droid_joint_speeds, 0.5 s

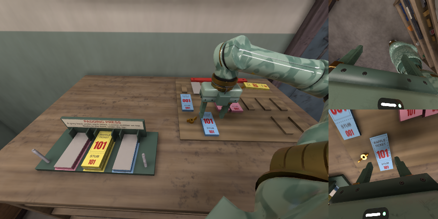R joints 131 93 -103 134 142 -124 124, 360 -387 68, 0 0 -100, -63 -78 0, 62. L joints -33 76 64 139 147 -136 89, 320 404 58, 0 0 -100, 0 -100 0, 110. Torso joints 195. Base. Head -37 41. Camera 200 -50 385, 60 -45 -66, -60 -80 0

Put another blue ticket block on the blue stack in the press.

[-0.09, 0.02, -0.07, 0.03, -0.19, 0.14, -0.11, 0.43, 0.00, 0.00, 0.00, 0.00, 0.00, 0.00, 0.00, 0.00, 0.000, 0.000, 0.000, 0.000, 0.00, 0.00]
